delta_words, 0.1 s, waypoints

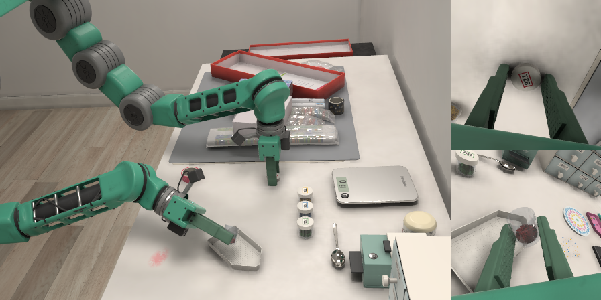R -53 678 773, 83 38 -42, -8 -66 -75, 30. L 47 732 1055, 0 100 0, 19 0 98, 43. Camera 1474, -5 52 86, 99 10 0

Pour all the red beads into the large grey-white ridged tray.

R right 1 down 4 near 4 tipnear 13 ccw 6 tipleft 7 close 29 L up 40 ccw 1
